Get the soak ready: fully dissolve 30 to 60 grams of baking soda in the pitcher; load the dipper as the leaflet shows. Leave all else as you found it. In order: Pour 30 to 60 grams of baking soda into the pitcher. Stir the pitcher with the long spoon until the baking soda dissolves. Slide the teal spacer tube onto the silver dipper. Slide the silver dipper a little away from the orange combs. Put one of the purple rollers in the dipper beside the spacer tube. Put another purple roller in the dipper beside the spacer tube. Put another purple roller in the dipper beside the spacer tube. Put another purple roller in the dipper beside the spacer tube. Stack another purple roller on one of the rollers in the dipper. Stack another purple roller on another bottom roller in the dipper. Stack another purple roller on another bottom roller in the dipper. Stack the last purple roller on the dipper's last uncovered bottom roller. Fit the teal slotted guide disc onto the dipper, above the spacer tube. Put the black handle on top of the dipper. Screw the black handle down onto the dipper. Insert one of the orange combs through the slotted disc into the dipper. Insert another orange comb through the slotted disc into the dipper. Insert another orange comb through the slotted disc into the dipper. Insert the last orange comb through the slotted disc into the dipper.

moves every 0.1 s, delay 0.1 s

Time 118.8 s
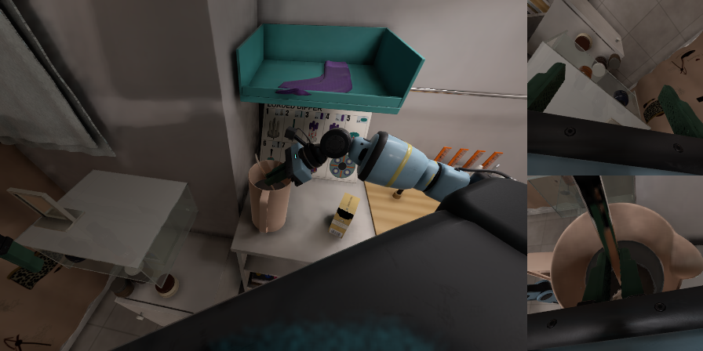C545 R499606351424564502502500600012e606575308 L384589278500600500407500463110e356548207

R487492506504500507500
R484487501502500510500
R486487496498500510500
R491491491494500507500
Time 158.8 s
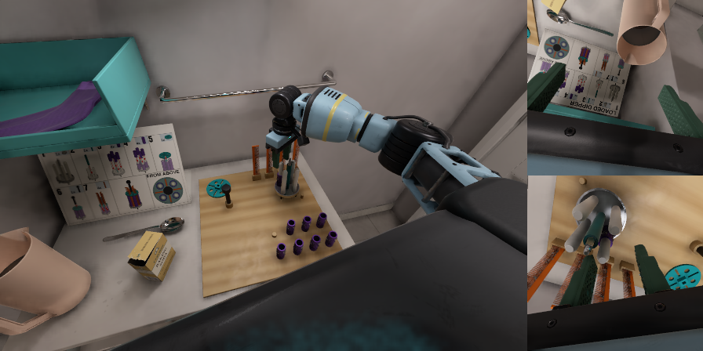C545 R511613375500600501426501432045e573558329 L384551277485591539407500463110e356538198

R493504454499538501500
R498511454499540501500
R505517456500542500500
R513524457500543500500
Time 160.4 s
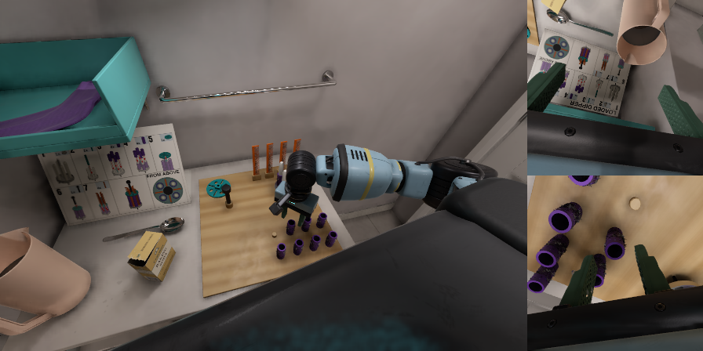C545 R519637336500600500415500553045e594573317 L384551276484591539407500463110e356538198

R500516500500500500500
R500512499
R500507500
R500504500
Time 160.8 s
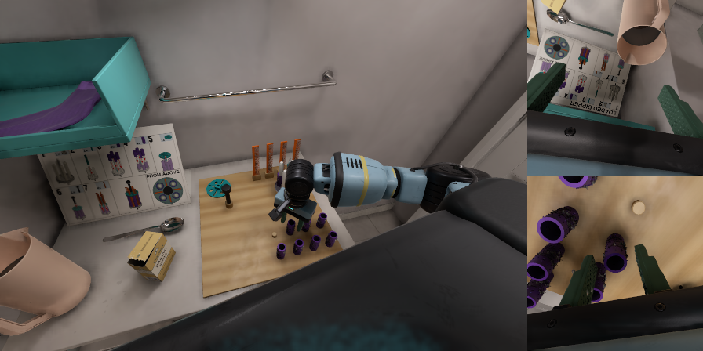C545 R519642336500600500415500553045e593576316 L384551276484591539407500463110e356538198

hold
R500500500
R500500500500500500476
hold
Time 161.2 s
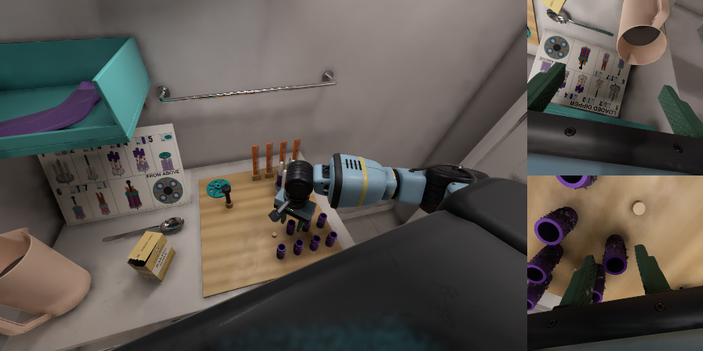C545 R519643335500600500415500553045e593576316 L384551276484591540407500463110e356538198

R500500500
hold
R500496501
R501480503
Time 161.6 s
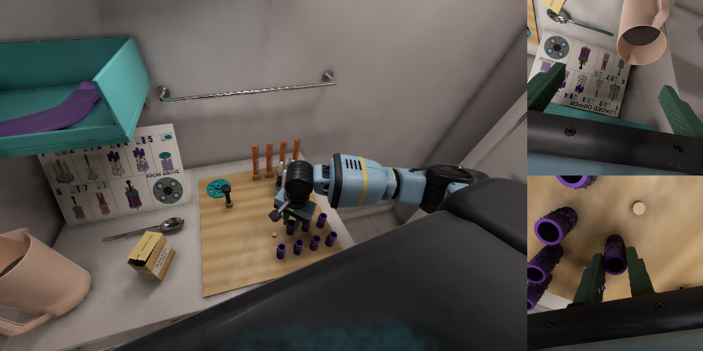C545 R519642336500600500415500553026e593576316 L384551276485591539407500463110e356538198

R502463506500500500495
R505459514
R509464523
R512469531
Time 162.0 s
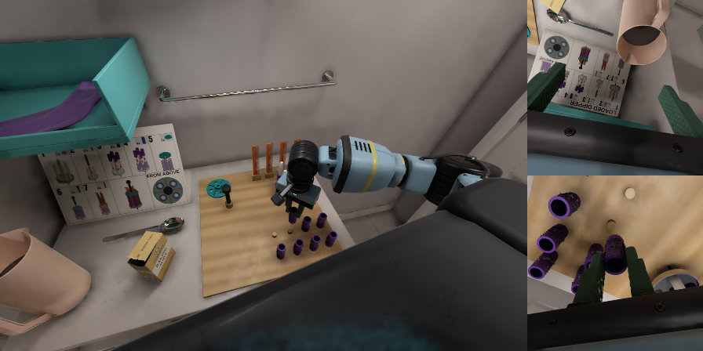C545 R521626342500600500415500553025e595569318 L384551276484591540407500463110e356538198

R513471536e501482506
R514472538e499482507
R514472539
R514473538
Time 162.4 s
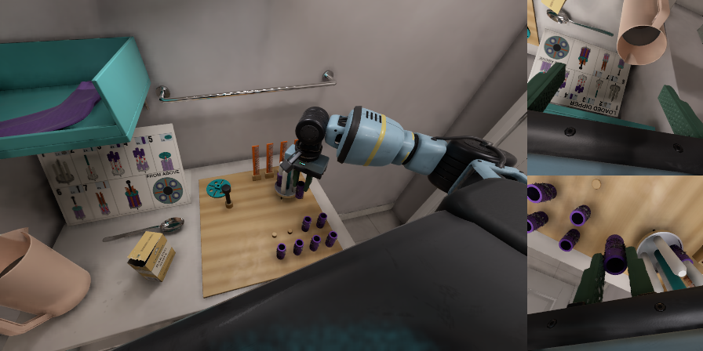C545 R527614358500600499415500553025e595562320 L384551276485591539407500463110e356538198

R512473538
R509477539
R504481541
R496487542
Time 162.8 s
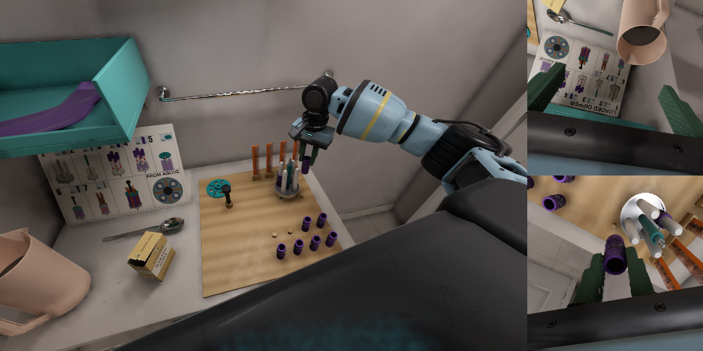C545 R531604373500600499415500553025e591558323 L384551276484591540407500463110e356538198

R489493539
R485500528
R485504516
R489506504
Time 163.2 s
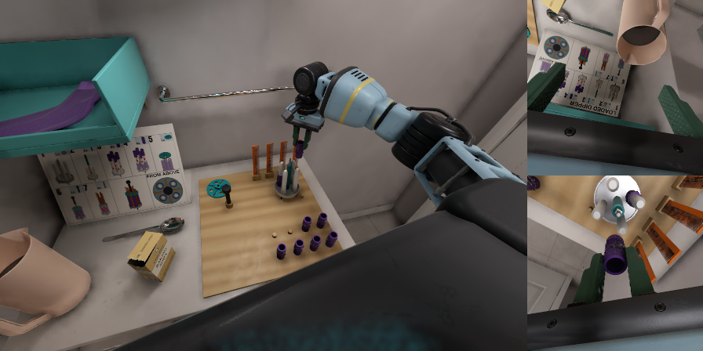C545 R526602387500600499415501553025e577555329 L384551276484591539407500463110e356538197

R493506496
R496504495
hold
hold
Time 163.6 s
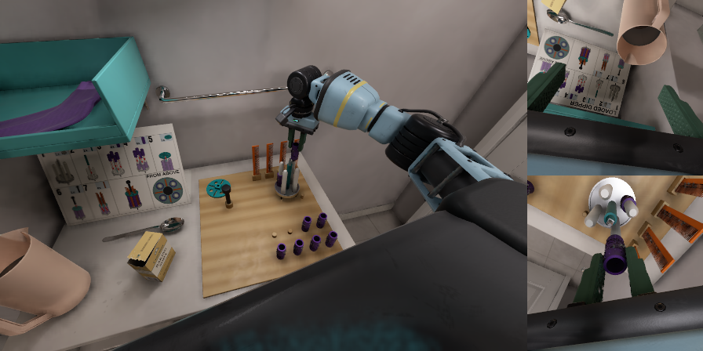C545 R524604387500600500415500552025e574556329 L384551276484591540407500463110e356538198

hold
R500506500
R499512500e500502499
R499518500
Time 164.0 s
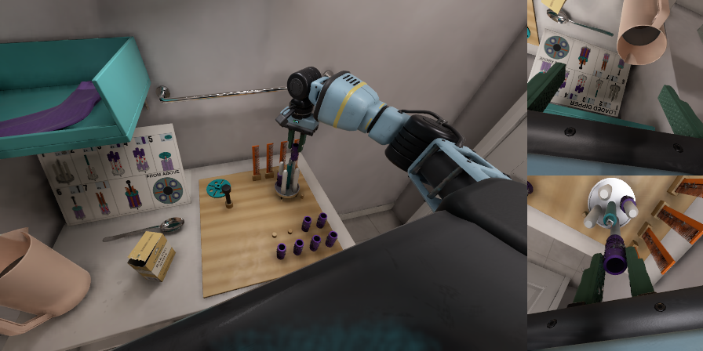C545 R523607387500600500415500553025e574557329 L384551276485591539407500463110e356538198

R500522501
R500530500
R499534500
R500538500
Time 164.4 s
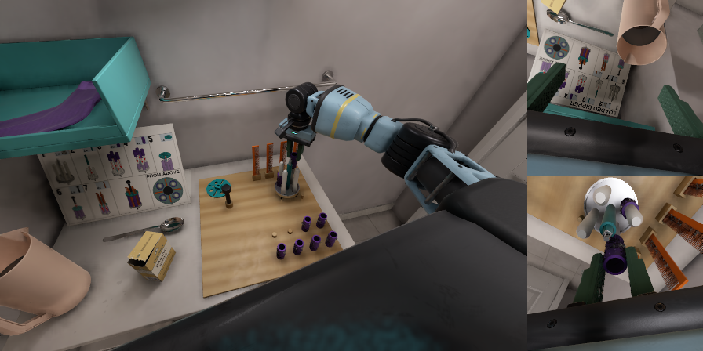C545 R523619387500600499415500553025e573562328 L384551276485591539407500463110e356538198

R500538500
R500533500
R500526500
R500516500
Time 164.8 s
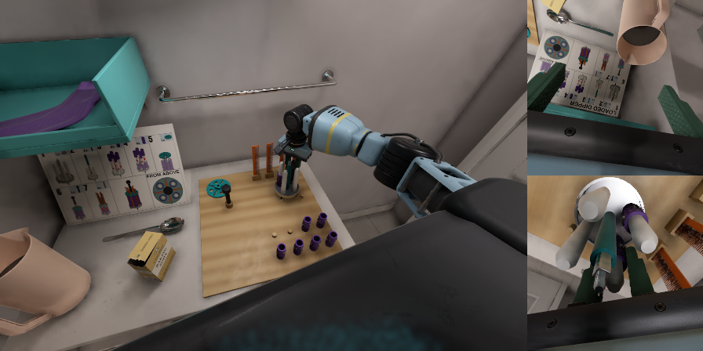C545 R523634387500600499415500552025e570568327 L384551276484591539407500463110e356538198

R500508500500500500511
R500503500
hold
hold
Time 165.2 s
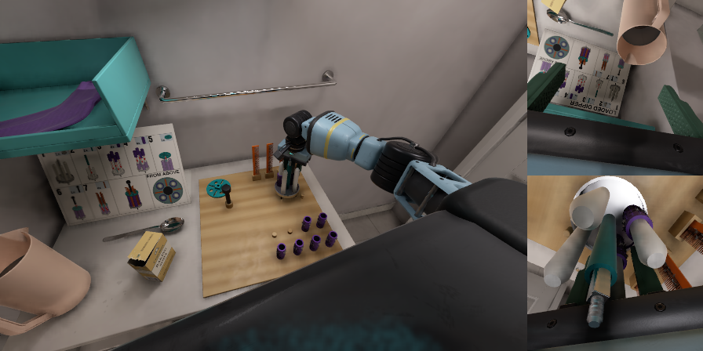C545 R523636387500600499415500553036e570569327 L384551276484591540407500463110e356538198

R500500500
hold
hold
R500478500e506488503
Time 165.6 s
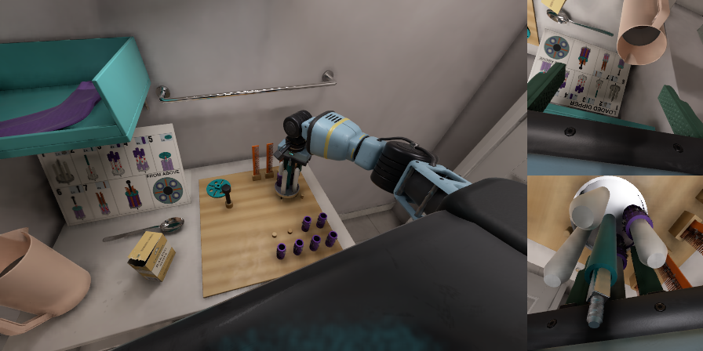C545 R523636387500600499415500553036e570569327 L384551276485591539407500463110e356538198

R500457499e511479504
R503451498501500500500
R508460494501500499510
R518475490502501498500
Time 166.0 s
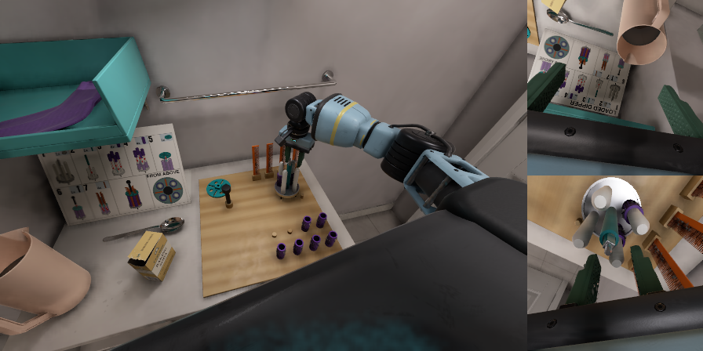C545 R525617386501600501415500552043e576561328 L384551277485591539407500463110e356538198

R527489485503501498500
R534502478504500498500
R534509473504500497500
R523514467504500497500
